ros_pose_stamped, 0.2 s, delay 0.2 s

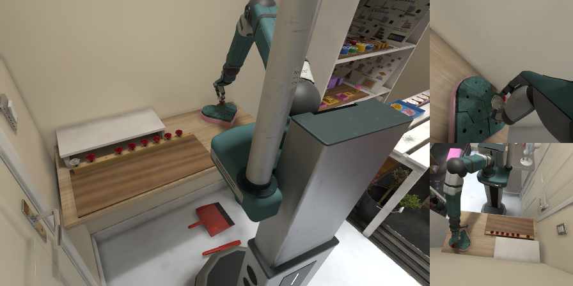R 705 -125 141, 0 -15 -99, 100 0 0, 17, tips 15 25 124, 15 70 125, 7 44 69. Base. Camera -331 417 734, 70 -36 -61, -41 -91 6
pose: {position: {x: 0.7052, y: -0.1253, z: 0.1408}, orientation: {x: 0.705, y: 0.705, z: -0.055, w: 0.052}}
gripper: {position: 0.0171}
thumb: {thumb_x: 0.0151, thumb_y: 0.0246, thumb_z: 0.1241}
index: {index_x: 0.0154, index_y: 0.0699, index_z: 0.1250}
middle: {middle_x: 0.0066, middle_y: 0.0436, middle_z: 0.0692}
base: {forward: 0.0000, left: 0.0000, turn_left: 0.000}

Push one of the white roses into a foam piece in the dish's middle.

pose: {position: {x: 0.7074, y: -0.1344, z: 0.1145}, orientation: {x: 0.708, y: 0.702, z: -0.058, w: 0.057}}
gripper: {position: 0.0141}
thumb: {thumb_x: 0.0152, thumb_y: 0.0261, thumb_z: 0.1236}
index: {index_x: 0.0151, index_y: 0.0685, index_z: 0.1249}
middle: {middle_x: 0.0065, middle_y: 0.0436, middle_z: 0.0698}
